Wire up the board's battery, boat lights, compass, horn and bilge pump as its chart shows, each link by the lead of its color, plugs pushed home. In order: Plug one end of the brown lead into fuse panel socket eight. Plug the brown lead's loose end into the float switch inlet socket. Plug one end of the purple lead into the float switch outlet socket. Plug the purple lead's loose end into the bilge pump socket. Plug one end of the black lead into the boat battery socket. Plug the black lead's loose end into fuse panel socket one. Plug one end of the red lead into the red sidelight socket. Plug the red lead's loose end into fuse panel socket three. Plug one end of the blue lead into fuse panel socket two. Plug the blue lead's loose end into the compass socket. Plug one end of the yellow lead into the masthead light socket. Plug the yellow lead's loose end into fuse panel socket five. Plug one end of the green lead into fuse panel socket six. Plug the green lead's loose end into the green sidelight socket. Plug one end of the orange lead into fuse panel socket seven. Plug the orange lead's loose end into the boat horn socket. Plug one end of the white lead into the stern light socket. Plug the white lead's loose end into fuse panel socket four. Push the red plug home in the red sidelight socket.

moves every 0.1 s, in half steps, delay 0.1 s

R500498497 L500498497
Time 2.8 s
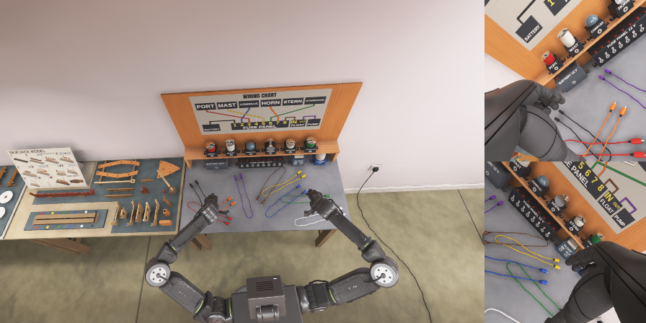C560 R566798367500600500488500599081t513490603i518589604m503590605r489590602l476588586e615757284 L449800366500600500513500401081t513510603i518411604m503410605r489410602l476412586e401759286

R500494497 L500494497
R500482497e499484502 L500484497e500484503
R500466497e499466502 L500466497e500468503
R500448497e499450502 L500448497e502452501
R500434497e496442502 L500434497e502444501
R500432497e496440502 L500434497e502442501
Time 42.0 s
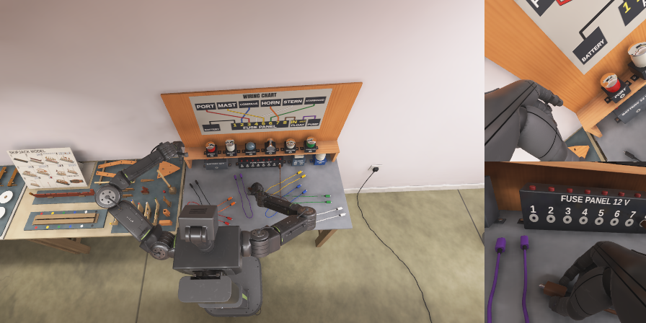C560 R492877423447582521537500593007t513526605i513554605m506536562r491534555l482533550e561809351 L406773430500600500501500400060t513511603i513412604m505463563r492466555l482468550e349732355

hold
Rt500505498i500496498
Rt500509497i501491497m500500498r500500498l500500498
Rt501512495i502488495m500500497
Rt500508497i501492497r500500497l501500498
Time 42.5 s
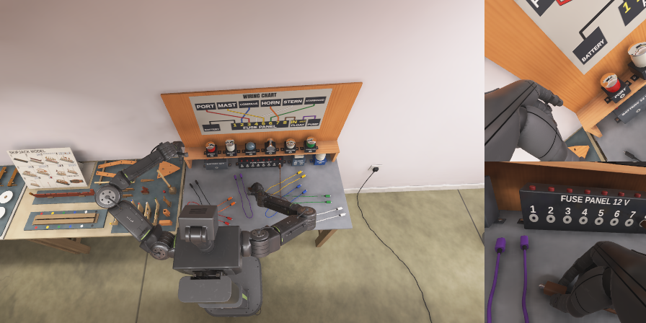C560 R492877423447582521537500593003t513529605i513551605m506536562r491534555l482533550e561809351 L406773430500600500501500400060t513511603i513412604m505463563r492466555l482468550e349732355

Rt500504499i500495499m500500497l501500498
Ri500496499r500500498
Rt501505499m500500497r500500498l500500498
Rl500501499
hold
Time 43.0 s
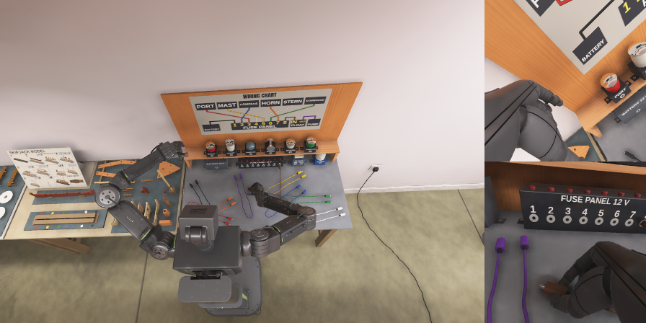C560 R492877423447582521537500593003t513528605i513551605m506537557r492534552l482533546e561809351 L406773430500600500501500400060t513511603i513412604m505463563r492466555l482468550e349732355

hold
R505476496
R509450494
R517416497500504500500
R524396500500508500500
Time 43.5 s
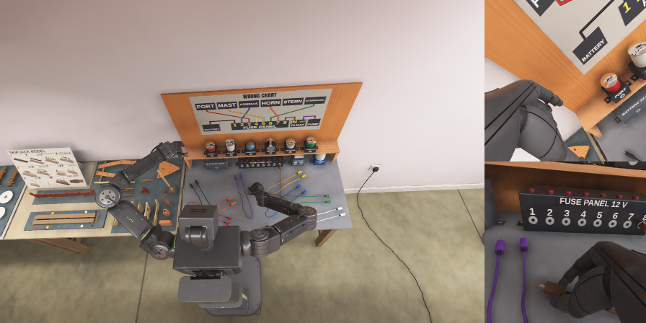C560 R493875423447582521537501593003t513528605i513551605m506537556r492534551l482534546e562808351 L406773430500600500501500400060t513511603i513412604m505463563r492466555l482468550e349732355

R550388509496522502500i501495498r500501499
R577392515493534503500t501507498i501494498l500500499e536432477
R601402523489546505500t501508498i501492498m500501499r500501498
R616412526489554505500t501510497m500501498l500501498
R627426528488560506500t501511497i502490497r500501498
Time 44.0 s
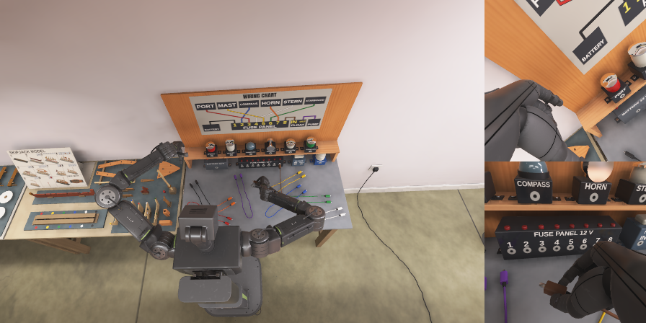C560 R504855425449582527551503586003t513528605i513551605m506537556r492535550l482534545e569796346 L406773430500600500501500400060t513511603i513412604m505463563r492466555l482468550e349732355

R636440530489564509500t501511496i502489496m500500498
R642462532489568509500r500501498l500500499
R643486533490568510500
R643514533490568510500
R641536533492568511500e495506511
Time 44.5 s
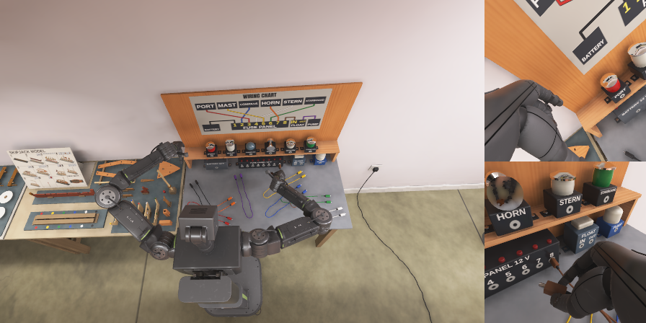C560 R530844432459582540581513557003t513529604i513551605m506537553r492536547l482535543e573789341 L406773429500600500501500400060t513511603i513412604m505463563r492466555l482468550e349732355

R635558531492566511500e489510522
R628572530495562511500e484520530
R619586533496558509500
R606594538497552508500
R576592551498538506500
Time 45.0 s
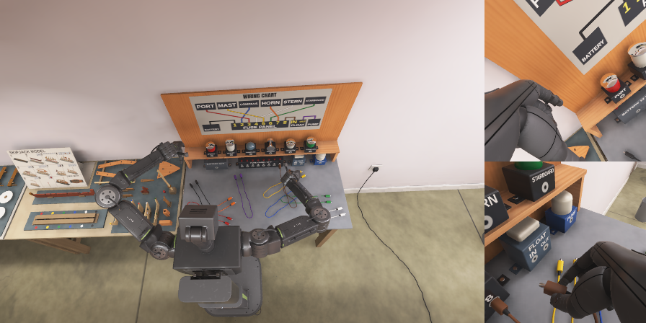C560 R557855439471581551596523517003t513529604i513551605m506537553r492536547l482535543e571791344 L406773430500600500501500400060t513511603i513412604m505463563r492466555l482468550e349732355

R545582561499524502500
R519560563500512500500
R505540555
R500520539
hold
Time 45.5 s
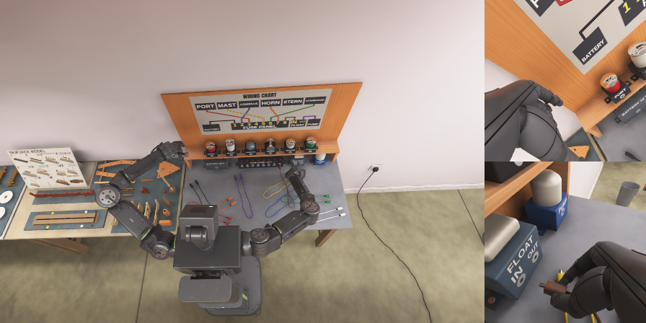C560 R567870450477581554596526501003t513529604i513551605m506537553r492536547l482535543e562800356 L406773430500600500501500400060t513511603i513412604m505463563r492466555l482468550e349732355

hold
R497500500t501507498i501493498
Rt500504499i500496499r500500501
Rm499500501l501500501
Rm499500502r500499502l501500502
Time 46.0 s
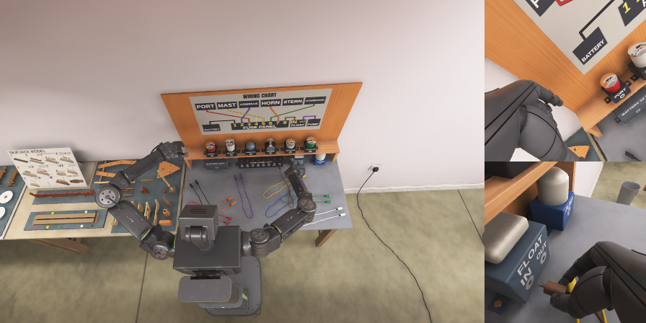C560 R567871453478581554597526500003t513529604i513551605m506537553r492536547l482535543e560802358 L406773429500600500501500400060t513511603i513412604m505463563r492466555l482468550e349732355

R498500499
R498502506
R497504515
R497502518
R496500517
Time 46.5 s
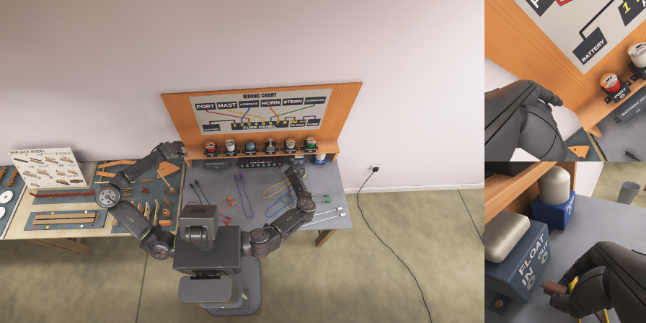C560 R567871454478581554597526500004t513528604i513551605m505537555r492535549l482535545e559802359 L406773429500600500501500400060t513511603i513412604m505463563r492466555l482468550e349732355

R498498513
R498498513
hold
hold
Rt502505498i501494498m500500501r500500501
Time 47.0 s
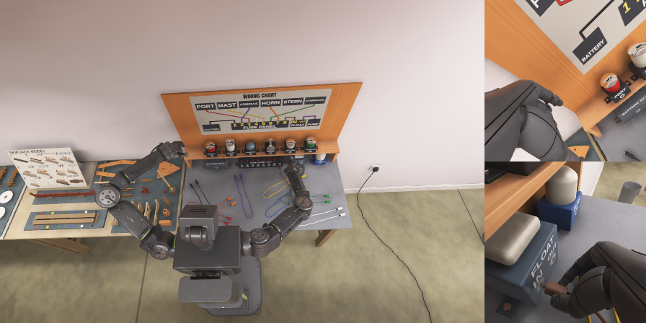C560 R567872457478581554597526500003t512528604i513551605m505537555r492535549l482535545e556803362 L406773429500600500501500400060t513511603i513412604m505463563r492466555l482468550e349732355

Rt502506498i501493498
Rt503508498i501492497m500500499r500500499
Rt503509498i502491497l500500499
Rt503513496i502487495r499501498
R493496503t504522491i504479491
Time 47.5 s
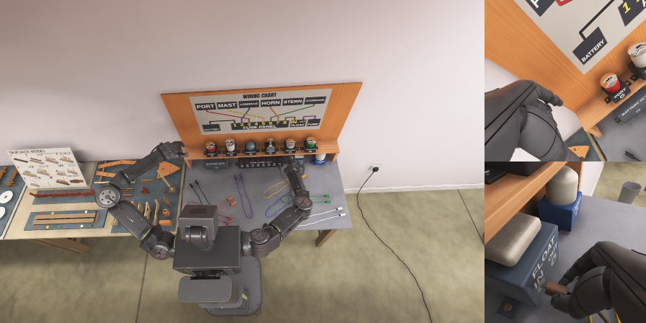C560 R567872457478581554597526500003t512529604i513551605m505537555r492535549l482535545e556803362 L406773429500600500501500400060t513511603i513412604m505463563r492466555l482468550e349732355

R488494504t505528486i505473486
R485492507t505528486i506473486m500501499l500500499
R483492510r500500499
R486494512i506472485
R490496515t504526487m500500499
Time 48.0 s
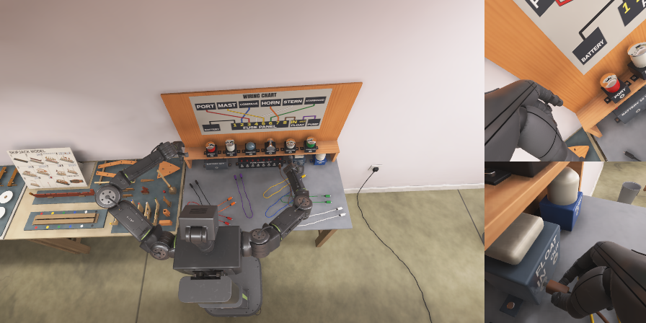C560 R566871457479581554597526500001t513531604i513551605m505538554r491536548l482535543e556803363 L406772429500600500501500400060t513511603i513412604m505463563r492466555l482468550e349732355

R495498514
R500498514
R500498514
R495498514
R491498513
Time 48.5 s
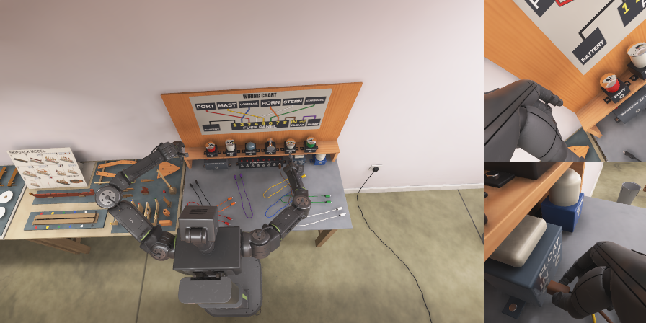C560 R566871458479581554597526500001t512531603i513551605m505538553r491536547l482535543e554804364 L406772429500600500501500400060t513511603i513412604m505463563r492466555l482468550e349732355

hold
R489498509
hold
hold
R495496504t504513495i503485494
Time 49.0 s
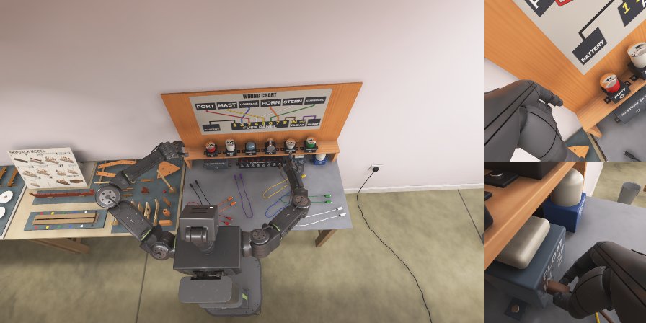C560 R566871459479581554597526499001t511531603i513551605m505538553r491536547l482535543e554804365 L406772429500600500501500400060t513511603i513412604m505463563r492466555l482468550e349732355

R499498502t500499500i500499500
R500498500i500501500
R500498497t500498500i500501500
R503486490t501498500i500501500
R506470475500498500500t500497500i500501500e531478478
